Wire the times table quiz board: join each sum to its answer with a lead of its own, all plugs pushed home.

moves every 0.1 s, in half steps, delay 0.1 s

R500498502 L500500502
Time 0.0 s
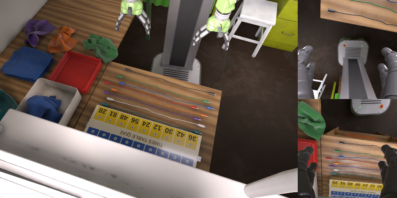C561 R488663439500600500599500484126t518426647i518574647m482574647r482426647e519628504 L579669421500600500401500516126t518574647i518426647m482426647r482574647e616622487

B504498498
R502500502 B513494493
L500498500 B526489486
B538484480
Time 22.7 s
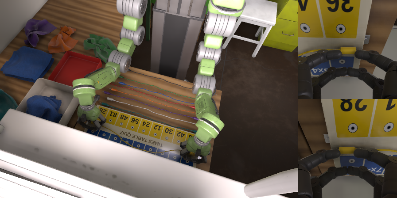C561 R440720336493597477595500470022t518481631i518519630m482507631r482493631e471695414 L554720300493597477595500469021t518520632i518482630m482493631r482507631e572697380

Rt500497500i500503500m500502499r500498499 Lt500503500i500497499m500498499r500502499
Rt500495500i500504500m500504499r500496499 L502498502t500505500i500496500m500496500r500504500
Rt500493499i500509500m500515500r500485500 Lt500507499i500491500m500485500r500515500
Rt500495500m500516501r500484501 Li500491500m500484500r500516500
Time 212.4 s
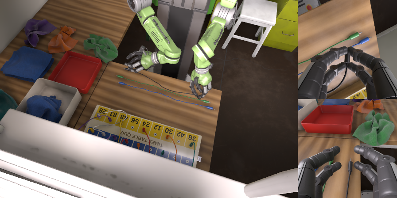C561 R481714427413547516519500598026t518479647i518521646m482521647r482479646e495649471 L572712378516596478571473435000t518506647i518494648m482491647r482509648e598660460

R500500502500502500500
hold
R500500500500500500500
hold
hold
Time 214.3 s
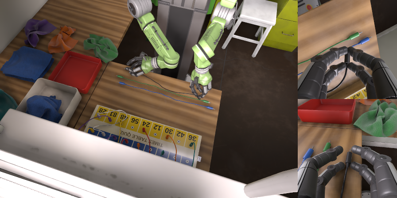C561 R481726427413547513515500599015t518485647i518516647m482513646r482486646e495657471 L572712378516596477571473435000t518506647i518494648m482491647r482509648e598660460

Rt500505500r500503501
Rt500505500i500494500m500495500r500505500
R496504504t500505500i500494500m500494500r500506500
Rt500505500i500494499m500493499r500507499
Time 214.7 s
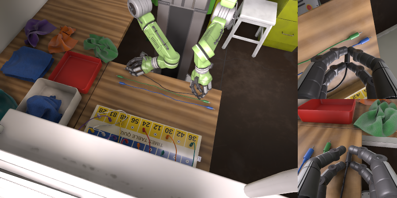C561 R481726427413547513515500599002t518491647i518509647m482512647r482488647e495657471 L572712378516596477571473435000t518506647i518494648m482491647r482509648e598660460

Rt500504500m500493499r500507499
Rt500502499i500496498m500495498r500505498
Rt500503498i500494497m500493497r500507497
R496500502
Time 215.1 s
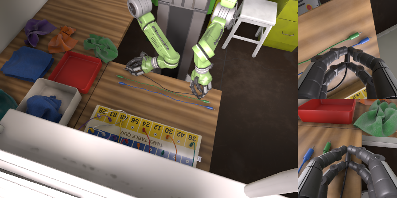C561 R481726427413547513515500599000t518494647i518507647m482510647r482490648e495657471 L572712378516596477571473435000t518506647i518494648m482491647r482509648e598660460

R498494502t500505498i500493497m500493497r500508497 L496498500
R500480502498502498500 L494498502
R504466502492506495500i500493498 L492500504
R506462502485512491500 L494500504
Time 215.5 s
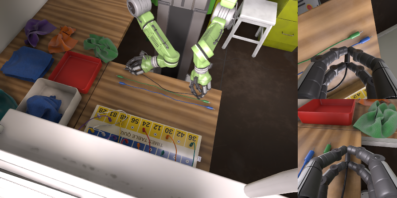C561 R481724428413548514516501599000t518494647i518506647m482509647r482491647e495656471 L571712378516596477571473435000t518506647i518494648m482491647r482509648e598660459

R504464502483516489500
R502472502483516491500
R502480502488514495500
hold
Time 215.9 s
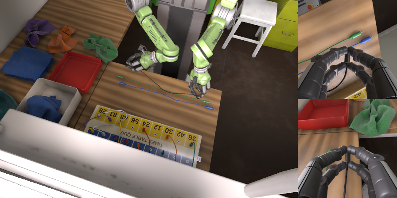C561 R482717428419556516527511596000t518494647i518506647m482509647r482491647e492652475 L571712379516596477571473435000t518506647i518494648m482491647r482509648e598660459

R500496500498502500500t500504498
hold
hold
hold
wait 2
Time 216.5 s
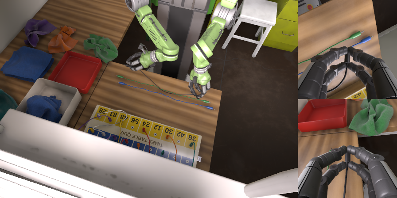C561 R482716428419557517529512595000t518494647i518506647m482509647r482491647e492651475 L571712379516596477571473435000t518506647i518494648m482491647r482509648e598660459

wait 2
R498496494494504496500 L498496496498500502500
R495490484488510493500 L494492492498498504500
R490480471479518487500 L489484485496496506500
R489474459471524482500 L487480479495494508500
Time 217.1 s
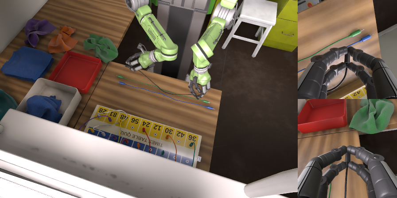C561 R481715426422560517534517593000t518494647i518506647m482509647r482491647e492652476 L570711378515596477572473436000t518506647i518494648m482491647r482509648e598660459

R487466447463530478500 L484474473495494512500
R484462439458536475500 L482472471495492514500
R482460437456538475500 L480470469493492516500
R484462437454538475500 L480470467493492516500
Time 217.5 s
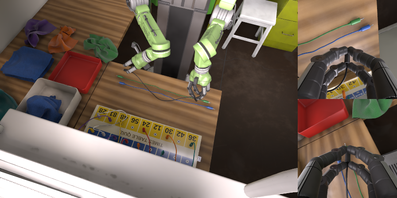C561 R479710416436575516554530579000t518494647i518506647m482509647r482491647e492653477 L567706372509596474576477440000t518506647i518494648m482491647r482509648e596661456

R486462435454536475500 L480468467493492514500
R486462437454536473500 L480468467493492514500
R486462437454538473500 L480470467493492516500
R488462435454538473500 L480468467493490516500
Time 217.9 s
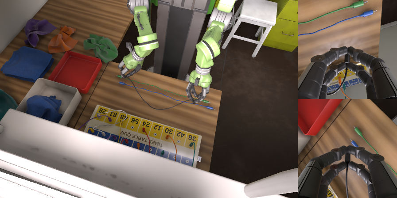C561 R477702401457590503581537545000t518494647i518506647m482509647r482491647e494656475 L562699364499595469582483446000t518506647i518494648m482491647r482509648e593661452

R490464434454538475500 L478468467493490514500
R496466432454538475500 L474470468493492514500
R508466427454536473500 L462470464493492514500
R521468421454536473500 L448472463493492514500
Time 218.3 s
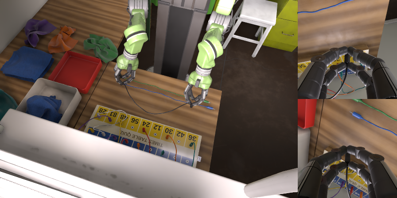C561 R476695385473595482595529509000t518494647i518506647m482509647r482491647e494660470 L557693357491593464587490452000t518506647i518494648m482491647r482509648e590662447

R539470409456536475500 L429474458493492514500
R552476403460532476500 L419478455493494514500
R554488395465526480500 L415484449495494512500
R544500393473520484500 L421490447495496510500
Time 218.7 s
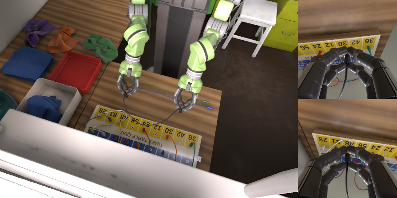C561 R484689365482590460597510479000t518494647i518506647m482509647r482491647e494663462 L541688347484590459590497457000t518506647i518494648m482491647r482509648e586663437

R528518402481514489500 L435498448496498508500
R517534417488508495500 L451506455
R508548441 L468512466498498502500
R504556462496500498500 L481514477
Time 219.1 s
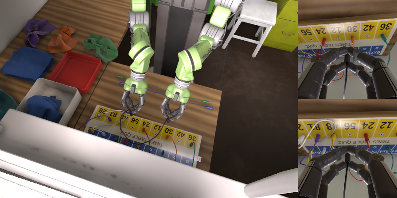C561 R489694345484586452595500469000t518494647i518506647m482509647r482491647e495664450 L529689336481589458591500459000t518506647i518494648m482491647r482509648e578662425

R501558482 L491516489
R500554494 L498514496
R500540500 L500512498
R500526502
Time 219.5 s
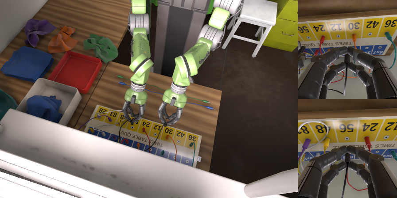C561 R489705341485586451595499469000t518494647i518506647m482509647r482491647e495665447 L527692334482588457592500460000t518506647i518494648m482491647r482509648e577662423

R500512502 L500502500
R500504502
hold
hold
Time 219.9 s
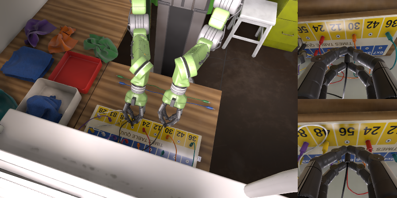C561 R489707341485586451595499469000t518494647i518506647m482509647r482491647e495666448 L527693333481588457592500460000t518506647i518494648m482491647r482509648e577662423

hold
hold
R500498504 L500498504
hold
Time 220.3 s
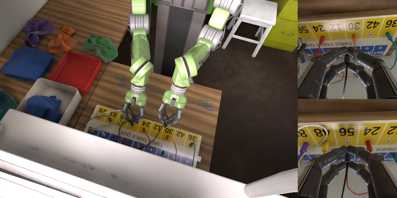C561 R489707341485586451595499469000t518494647i518506647m482509647r482491647e495666448 L527693333481588457592500460000t518506647i518494648m482491647r482509648e577662423

hold
hold
hold
hold
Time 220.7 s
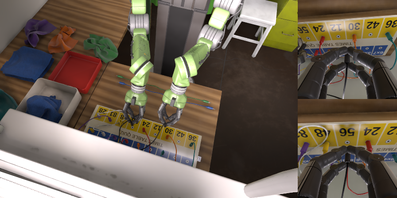C561 R489707341485586451595499469000t518494647i518506647m482509647r482491647e495666448 L527693334481588457592500460000t518506647i518494648m482491647r482509648e577662423

hold
R502504502500500502500
R502510502
R502516502500500502500
R500518502500500502500
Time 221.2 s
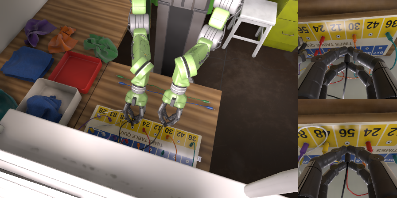C561 R489708341484586451595500469000t518494647i518506647m482509647r482491647e496666448 L527693334481588457592500460000t518506647i518494648m482491647r482509648e577662423

R500518502
R500516502
R502512502
R502510502
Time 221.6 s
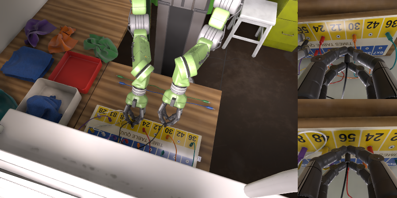C561 R489712341483586451595501469000t518494647i518506647m482509647r482491647e496666449 L527693334481588457592500460000t518506647i518494648m482491647r482509648e577662423

hold
hold
hold
R498508502
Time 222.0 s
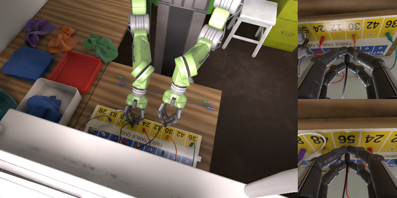C561 R489713341483585451595501469000t518494647i518506647m482509647r482491647e496667449 L527693334481588457592500460000t518506647i518494648m482491647r482509648e577662423

R500514504
R500524506
R500532508
R500534508
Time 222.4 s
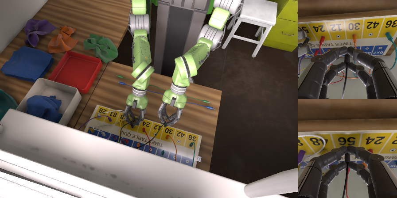C561 R489715341483585450595501469000t518494647i518506647m482509647r482491647e496667449 L527693334481588457592500460000t518506647i518494648m482491647r482509648e577662423

R503538510
R502532506504500500500
R500528508
R500518506
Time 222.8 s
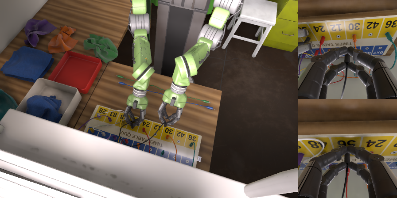C561 R489716341482584449595501469000t518494647i518506647m482508646r482491646e496667450 L527692334481588457592500460000t518506647i518494648m482491647r482509648e576662423

R498506504
R498496502
R498490502
R500490502
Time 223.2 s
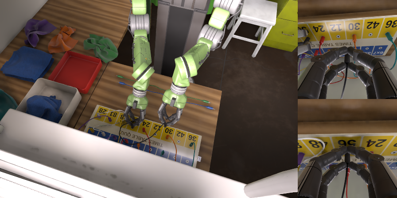C561 R489716341483585450595502469000t518494647i518506647m482509646r482491647e496667449 L527693333481588457592500460000t518506647i518494648m482491647r482509648e576662423

hold
hold
hold
hold
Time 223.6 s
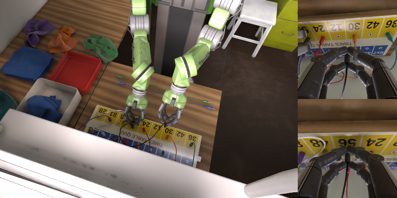C561 R489715341483586451595502469000t518494647i518506647m482509647r482491647e496667449 L527693334481588457592500460000t518506647i518494648m482491647r482509648e577662423

L500498500
R500494500t500501499i500497498m500497498r500504498 L500498498
Rt500493500i500506499m500505500r500496499 L498498496
R500494502t500487500i500514500m500511500r500489500 L494500494
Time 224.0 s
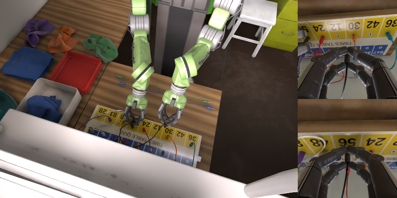C561 R489715341483586451595502469000t518493647i518506647m482509646r482491647e496667449 L526692333481588457592500460000t518506647i518494648m482491647r482509648e576662423

R502492506t500487500i500515500m500512500r500488500 L485498487498498502500
R503486510 L474498474498494502500
R505468518i500505500m500504500r500496500 L459496452496492502500
R508450526 L446498437494490502500
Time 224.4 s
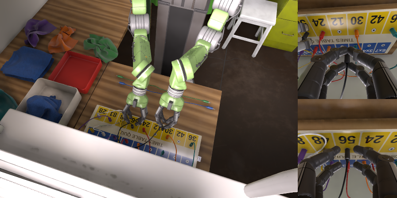C561 R490712342483585451595502469025t518479647i518520647m482520646r482479647e496667449 L522692329482588456593500462000t518506647i518494648m482491647r482509648e574661420

R506434526 L444512437494490502500
R499428520500498500500 L453530447494490502500
R482436495502494498500 L470548466
R462450466506492498500 L485558485
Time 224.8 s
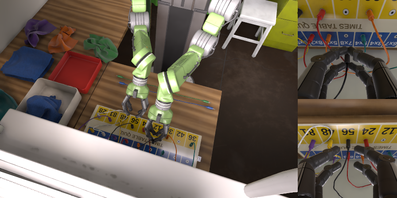C561 R490699346484585451596501470026t518479647i518521647m482521646r482479647e496666452 L512697316484586452595500469000t518506647i518494648m482491647r482509648e566657409

R446464439506490498500 L496552496
R439476428506488498500 L500540500
R448484439504490498500 L502520500
R466488462502494498500 L502508502
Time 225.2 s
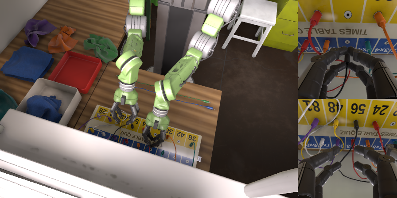C561 R479693333489588453598500478026t518479647i518521647m482521646r482479647e492661439 L511707314484586451595500469000t518506647i518494648m482491647r482509648e565658408

R485494485
R496496498
L500496504
hold
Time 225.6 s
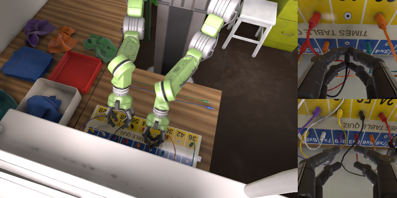C561 R476692330491588454598500479026t518479647i518521647m482521646r482479647e490658433 L511707315484586451595500469000t518506647i518494648m482491647r482509648e565659409

hold
hold
hold
hold
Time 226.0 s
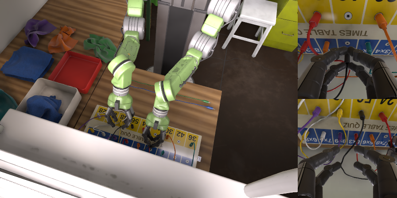C561 R476692330490588453598500479026t518479647i518521647m482521646r482479647e490658433 L511707314484586451595500469000t518506647i518494648m482491647r482509648e565659409

hold
hold
hold
hold
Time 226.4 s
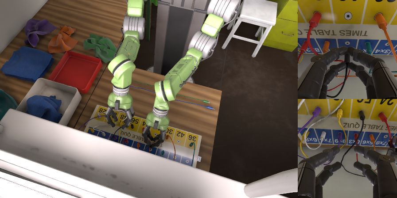C561 R476692330490588453598500479026t518479647i518521647m482521646r482479647e490658433 L511707315484586451595500469000t518506647i518494648m482491647r482509648e565659409

L502504502
L500512502498498502500
L500518502496498502500
L500520502494500502500
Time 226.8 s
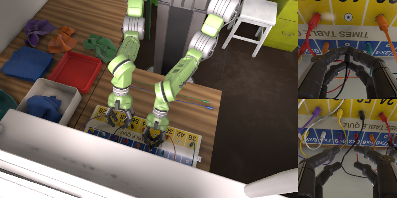C561 R476692330490588453598500479026t518479647i518521647m482521646r482479647e490658433 L511709314484585450595501469000t518506647i518494648m482491647r482509648e565659409

L502522502
L502518502
L500514502
L500510502
